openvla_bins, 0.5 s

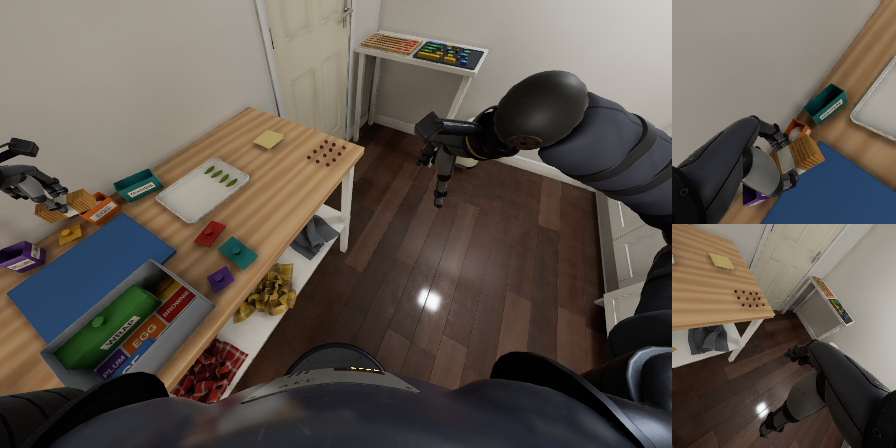R 190 -90 454, 0 57 82, -5 -82 57, 96, tips 15 -12 123, 21 106 124, 4 106 125, -13 107 122, -28 104 102. L -673 -54 547, 0 57 82, 59 66 -46, 33, tips 15 -22 124, 24 -70 126, 7 -70 125, -10 -42 58, -22 -41 52. Base. Camera 571, 0 -57 -82

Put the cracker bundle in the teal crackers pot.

128 128 128 128 128 128 255 128 128 128 128 128 128 128 128 128 128 128 128 128 128 128 129 127 128 128 128 128 50 128 128 128 128 128 128 128 128 128 128 128 128 128 128 128 209 135 166
